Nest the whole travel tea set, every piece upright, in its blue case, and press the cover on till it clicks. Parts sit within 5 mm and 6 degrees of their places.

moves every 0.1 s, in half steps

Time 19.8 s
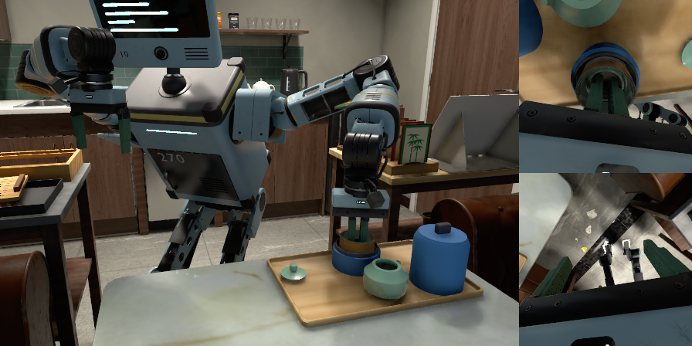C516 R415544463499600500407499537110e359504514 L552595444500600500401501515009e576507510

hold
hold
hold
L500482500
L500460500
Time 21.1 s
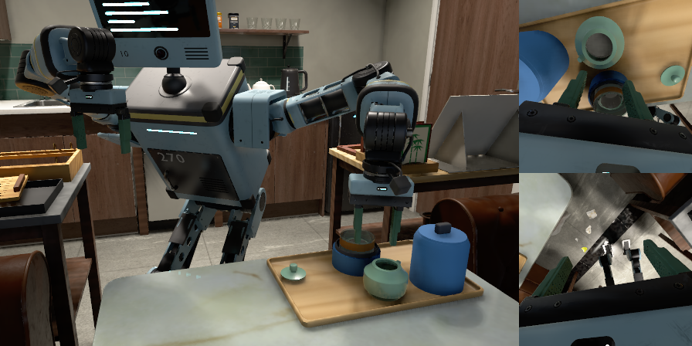C516 R415544463499600500407499537110e359504514 L557583425500600500401500515063e573511500

L515520439499500498540
L511516453499500498528
L505508471
hold
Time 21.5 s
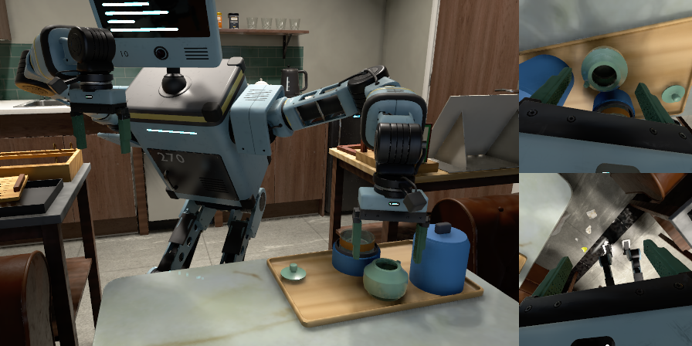C516 R415544463499600500407499537110e359504514 L559586417500600500401500515098e568513491

L500500497
hold
hold
L501504502
L503512500
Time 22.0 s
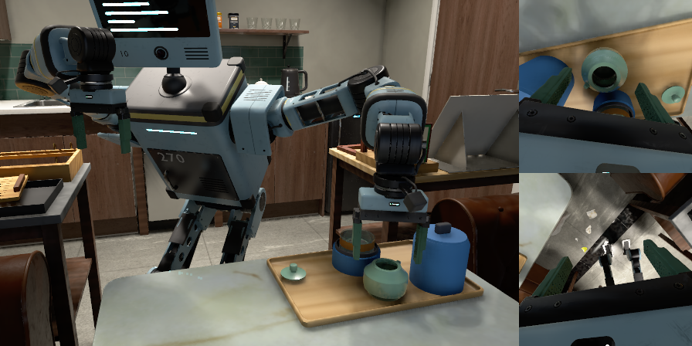C516 R415544463499600500407499537110e359504514 L559586416500600500401500515098e568513491

L503530500
L502548499
L502552499
L500546500
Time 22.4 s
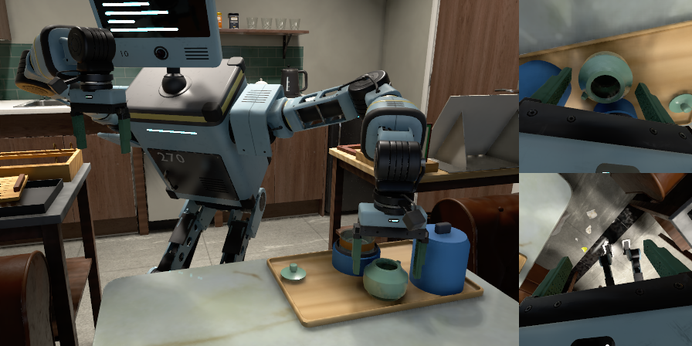C516 R415544463499600500407499537110e359504514 L560595416500600500401500515098e569517490

L500526500
L500510500
hold
L500500500500500500475
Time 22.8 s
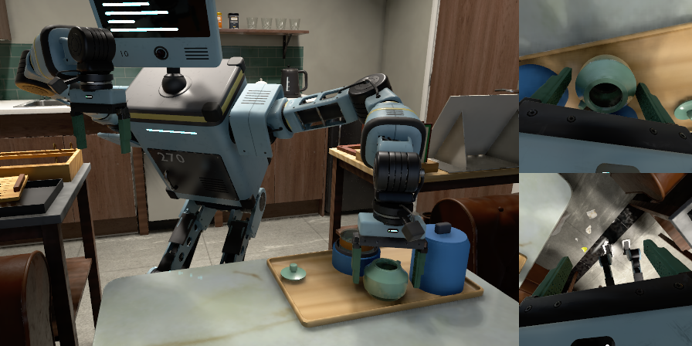C516 R415544463499600500407499537110e359504514 L560598416500600500401500515098e569518489

hold
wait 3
L500500500500500500493
hold
hold
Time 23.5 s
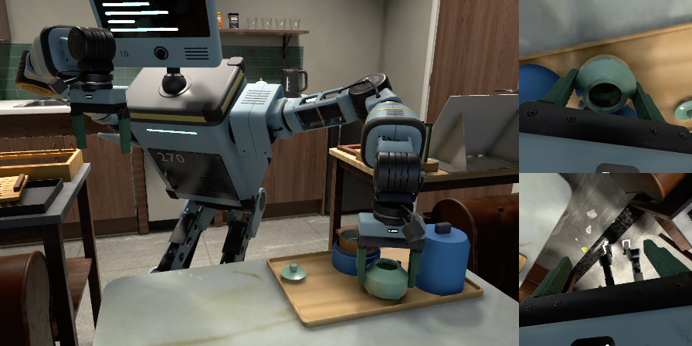C516 R415544463499600500407499537110e359504514 L560598416500600500401500515080e569518489

L500476500e497486503
L500452503
L496424511
L493412523e509466534
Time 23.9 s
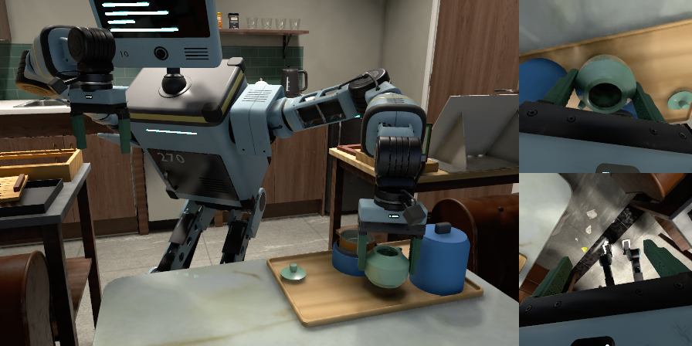C516 R415544463499600500407499537110e359504514 L559589417500600500401500515080e569515492

L488422546e513460548
L483442568e520462563
L480468583e524468571
L477490593e519468575
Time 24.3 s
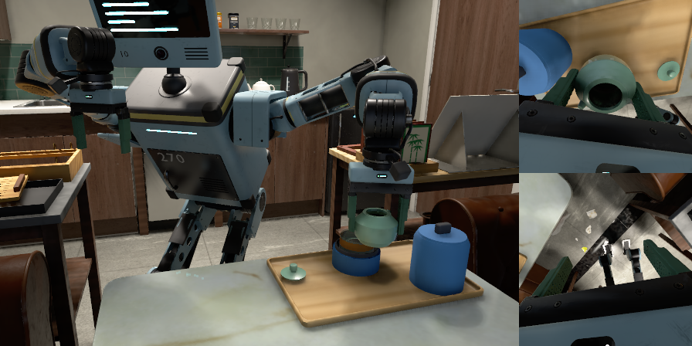C516 R415544463499600500407499537110e359504514 L556576430500600499401500515080e573507504

L480506583e512472562
L485512558e506480542
L492510532
L497506513
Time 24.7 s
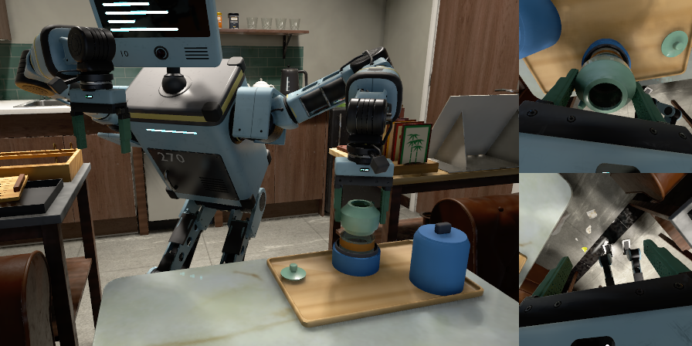C516 R415544463499600500407499537110e359504514 L553578443500600500401500515080e575502515

hold
hold
L499512498
L499524498
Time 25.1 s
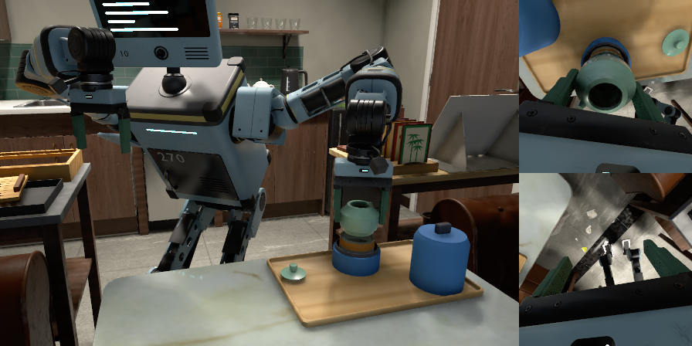C516 R415544463499600500407499537110e359504514 L552579443500600500401500515080e575502514

L499526498
L500520500500500500513
L500512500
hold
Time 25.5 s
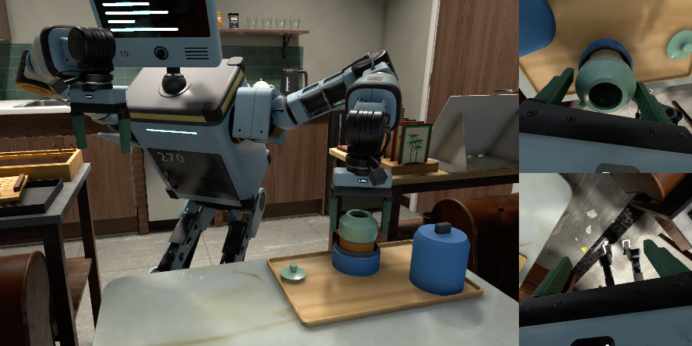C516 R415544463499600500407499537110e359504514 L552584443500600500401500515093e575504513

hold
hold
hold
L500480500
L498456501
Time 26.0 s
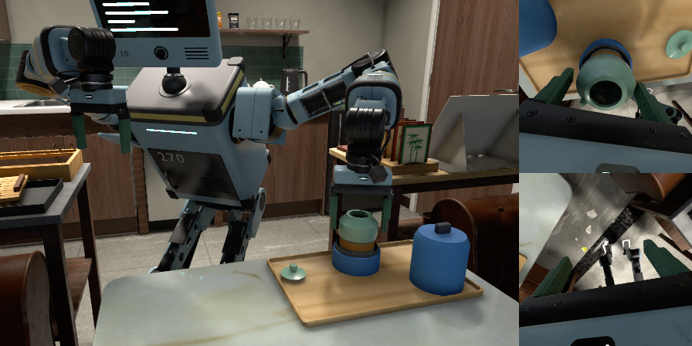C516 R415544463499600500407499537110e359504514 L552581443500600500401500515093e575504513

L497432500
L494420499500500500460
L477434493500500500460
L456460487501500502460e482484481
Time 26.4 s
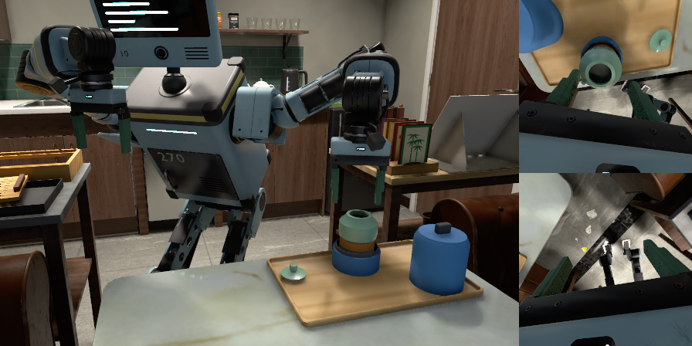C516 R415544463499600500407499537110e359504514 L549566442500600500401500516067e573499515

L436498478501500502462
L423526472500500500500
L416542470
L418546471
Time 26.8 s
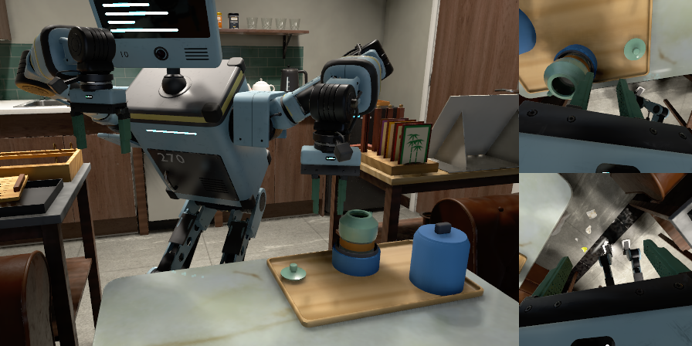C516 R415544463499600500407499537110e359504514 L535571437500600500401500515036e568498505

L419550473
L423556475e453494435
L442568480
L464578488
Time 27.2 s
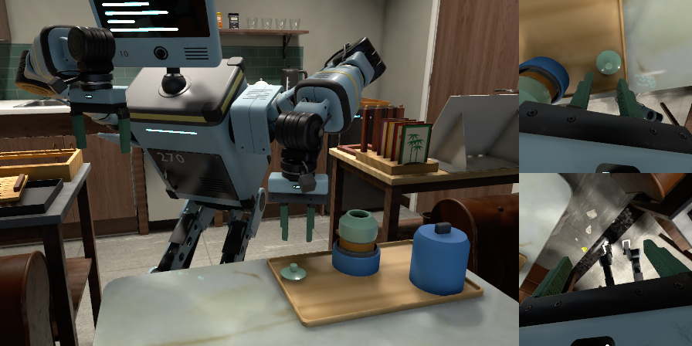C516 R414544463499600500407499537110e359504514 L519583432501600500401501515036e559498491

L485568494
L496548498
L502524499
L500508500
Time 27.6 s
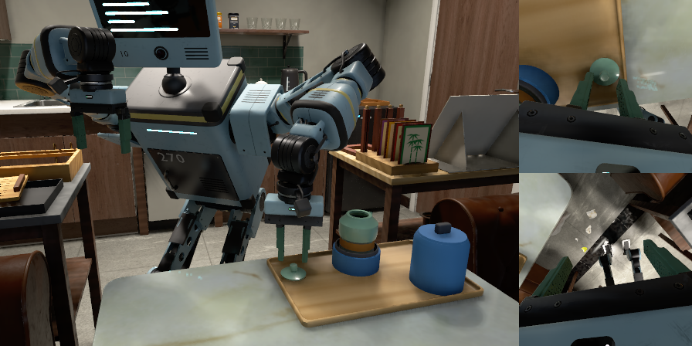C516 R415544463499600500407499537110e359504514 L517594431500600500401500515036e557502486

hold
L500500500
L502502499
L503516500
L503528500
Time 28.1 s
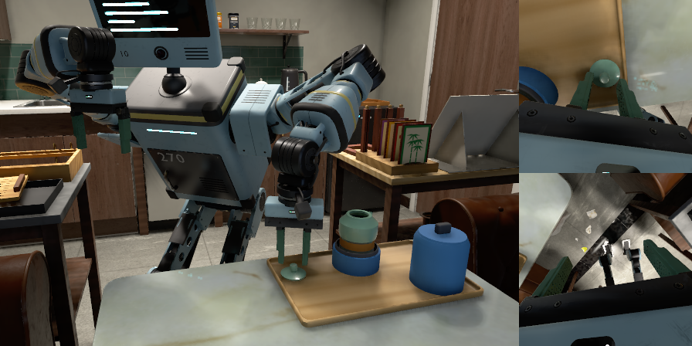C516 R415544463499600500407499537110e359504514 L517596431500600500401500515036e557502486

L503530500
L500526500
L500514500
hold
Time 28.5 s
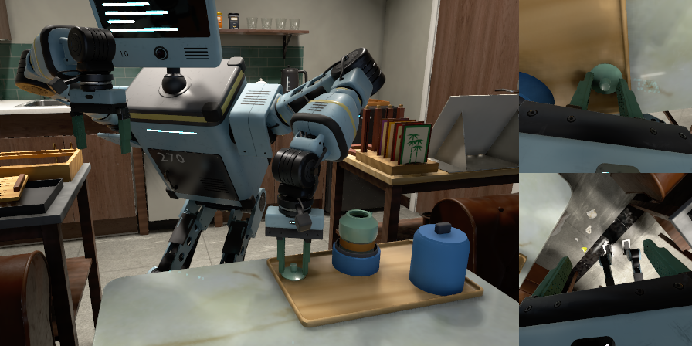C516 R415544463499600500407499537110e359504514 L518600432500600500401500515036e557504484

hold
L500500500500500500473
hold
hold
hold
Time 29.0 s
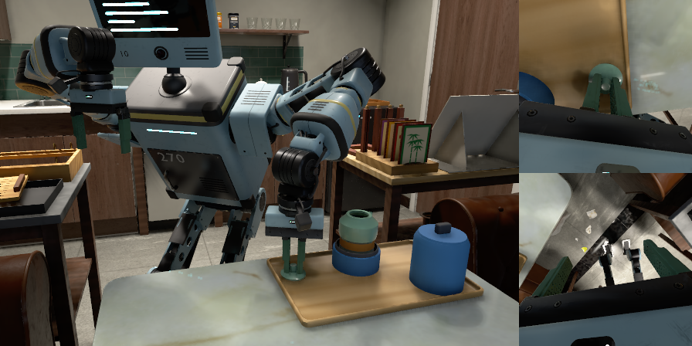C516 R415544463499600500407499537110e359504514 L518600431500600500401500515015e557504484

hold
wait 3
L500482500
L500458500
L504432502e506474526
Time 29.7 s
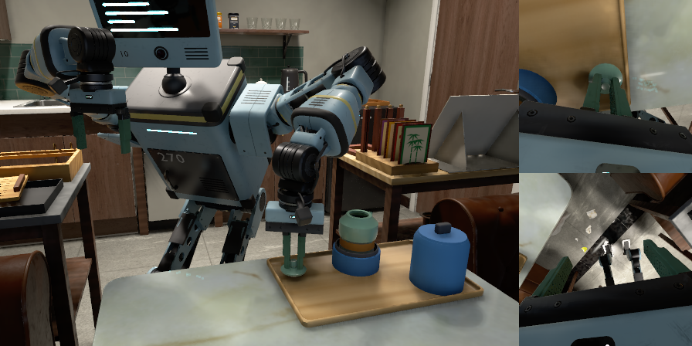C516 R415544463499600500407499537110e359504514 L518596431500600500401500515014e558503486

L512414506e512470537
L526410510e522476546
L543416514e530484553
L560430521
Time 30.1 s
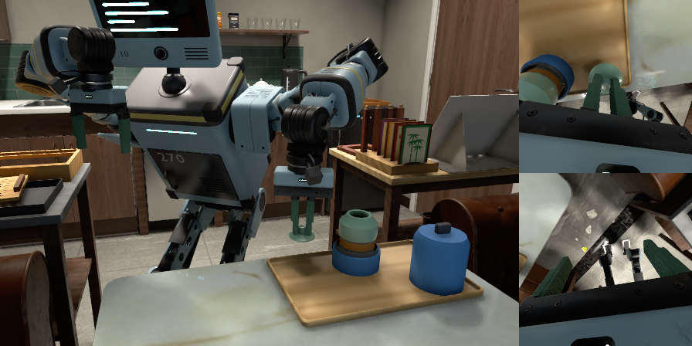C516 R414544463499600500407499537110e359504514 L523578433500600500401500515014e562498495

L574440525
L582454529
L586464530e532504562
L588476529e525502557
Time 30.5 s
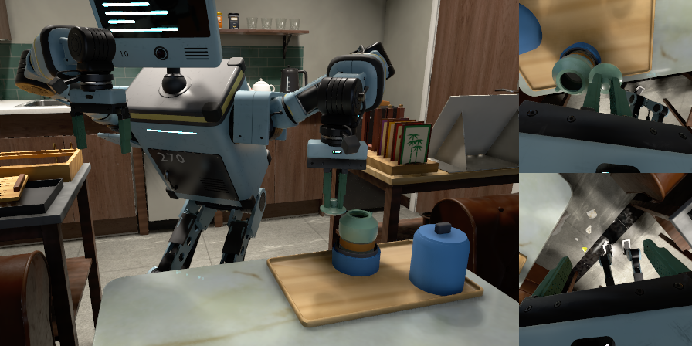C516 R415544463499600500407499537110e359504514 L537568438499600500401499515014e571499509

L581486527e519500549
L556506519
L532520510
L513518503
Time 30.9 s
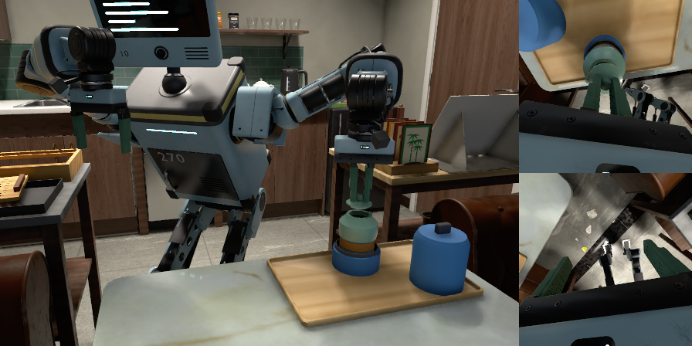C516 R415544463499600500407499537110e359504514 L552567443500600500401500515014e574500517

hold
hold
hold
L497506500
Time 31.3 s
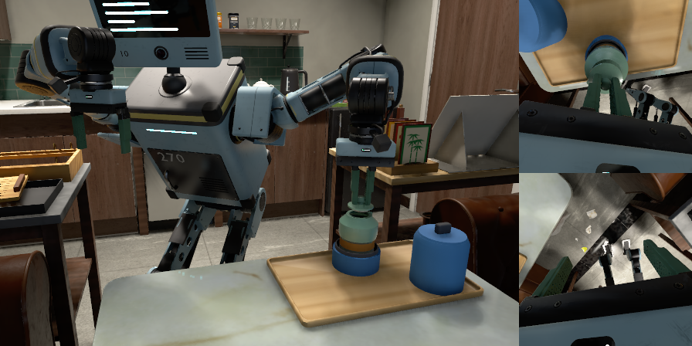C516 R415544463499600500407499537110e359504514 L553568443500600500401500515014e574500517

L497512500
L499518498
L500522500500500500515
L500516500
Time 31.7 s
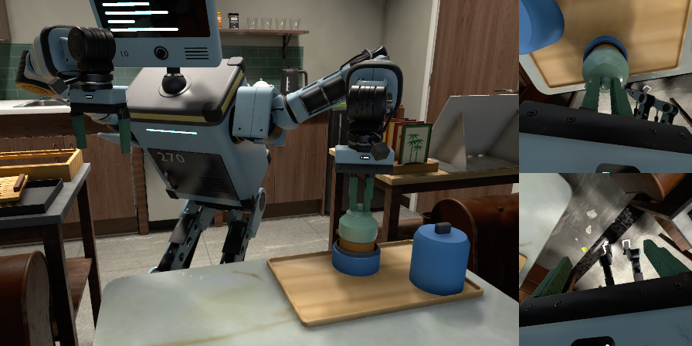C516 R415544463499600500407499537110e359504514 L552572443500600500401500515024e575502516

hold
hold
hold
hold
L502482499500498500500
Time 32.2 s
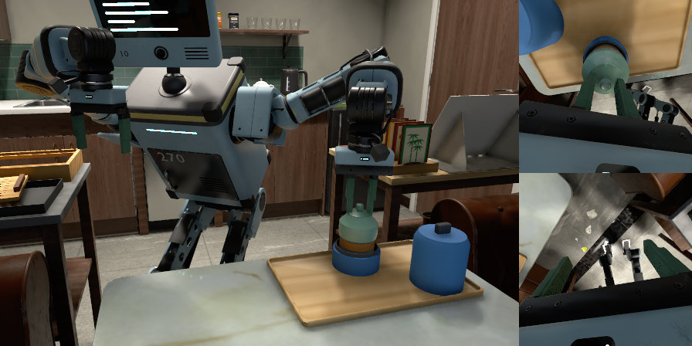C516 R415544463499600500407499537110e359504514 L552572443500600500401500515029e575502516

L506466498500496500500
L522464490500492500500
L542474479500486500518
L564492468500478500500
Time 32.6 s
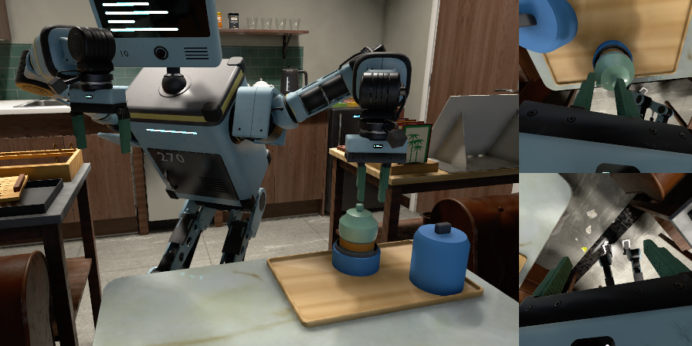C516 R414544463499600500407499537110e359504514 L559565440500600500400500507038e574501516

L579506461500474500500
L583512459500472500500
L583512459500472500500e497522464
L581512460500474500500e494522461
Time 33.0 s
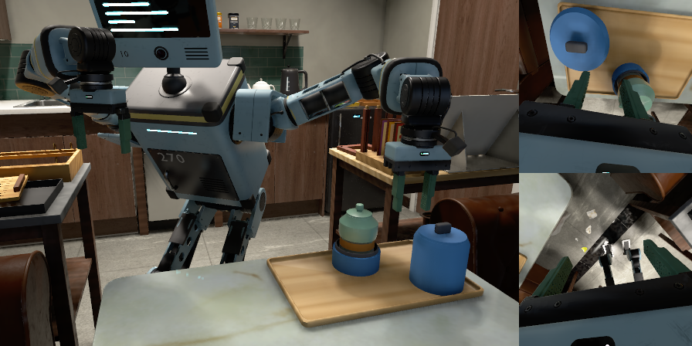C516 R415544463499600500407499537110e359504514 L577568431499600501401500486047e574505509

L575510462499478498500
L559508471499484498500
L539506481499490498500
L520504489
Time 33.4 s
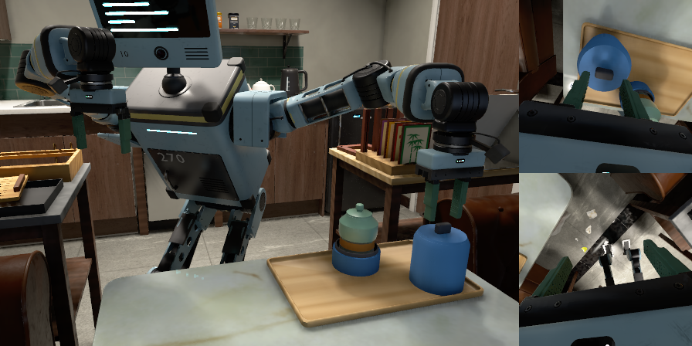C516 R415544463499600500407499537110e359504514 L588569426500600500403500475047e574510502

hold
hold
hold
L500514500500498500500
L500530500
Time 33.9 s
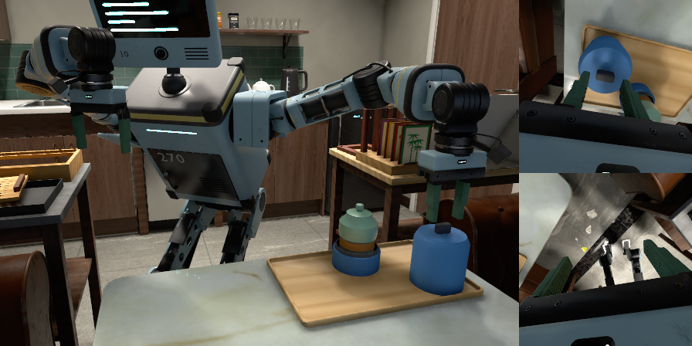C516 R414544463499600500407499537110e359504514 L588570426500600500403500475047e574511502

L500536500500498500500
L500528500
L500514500
hold
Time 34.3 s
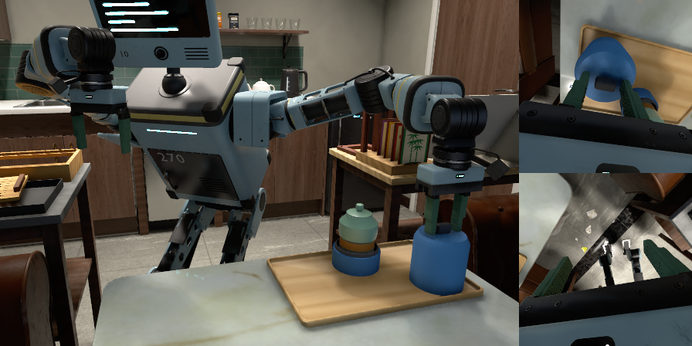C516 R415544463499600500407499537110e359504514 L588576426500600500403500474047e575513502

hold
L500500500501500502460
L500500500501500502460
L500502500500500500462
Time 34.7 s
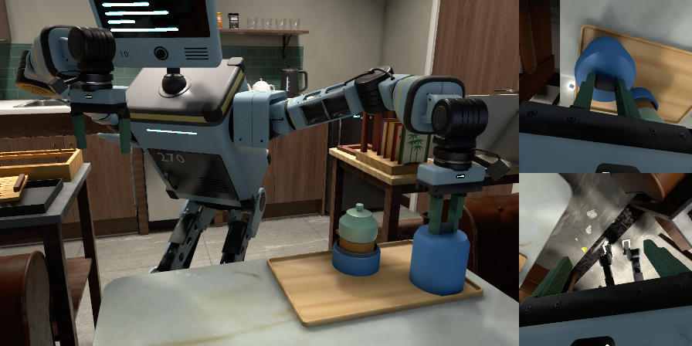C516 R415544463499600500407499537110e359504514 L588576426500600500403500474029e575514501

L500500500
hold
hold
L502476499
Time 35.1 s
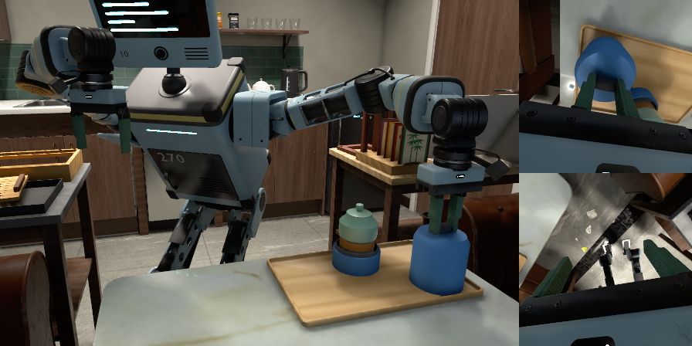C516 R415544463499600500407499537110e359504514 L588576426500600500403500474029e575514502

L500450500
L498420501
L494402505e479454499
L480396511
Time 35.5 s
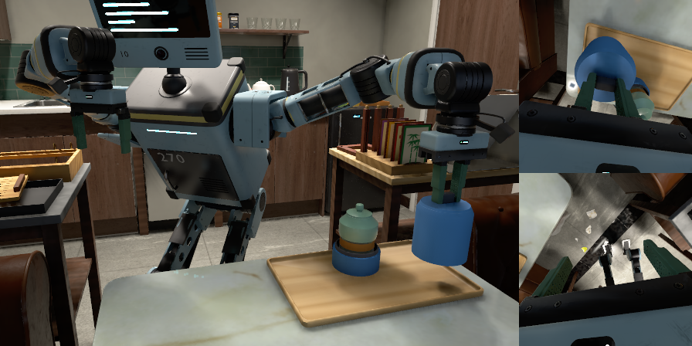C516 R415544463499600500407499537110e359504514 L588558426500600500403500474029e572507502

L463400517
L443416528
L426432536
L416448542e492458545
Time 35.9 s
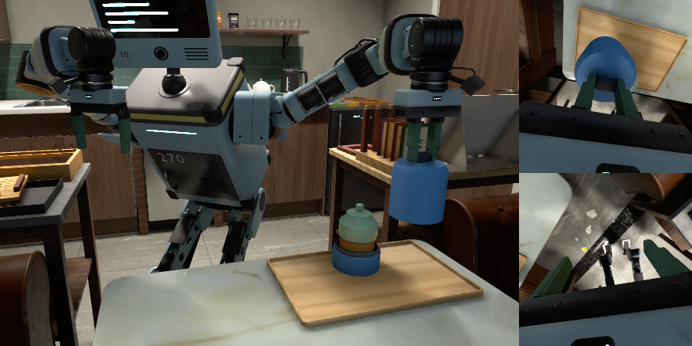C516 R415544463499600500407499537110e359504514 L574541433500600500403500474029e569497508

L410460545e491460546
L408472546e493468542
L412484543e494476533
L436504532e498488523
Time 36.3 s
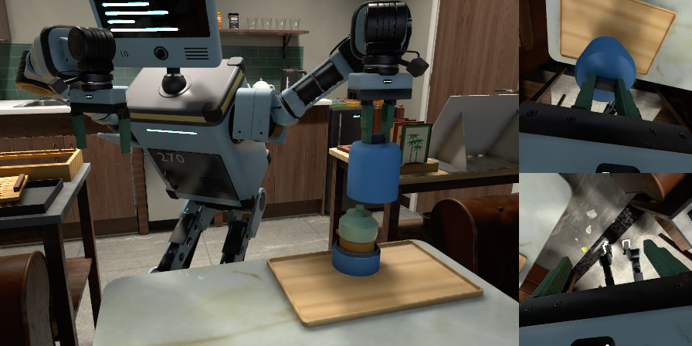C516 R414544463499600500407499537110e359504514 L555536442501600500403500474029e567490517

L463522517
L485520507
hold
hold
hold
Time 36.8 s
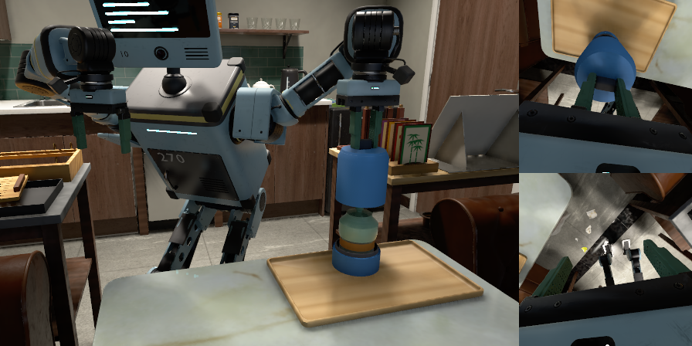C516 R415544463499600500407499537110e359504514 L552539444500600500403500474029e568490519

L499516498
L500534497
L500556497
L499570498
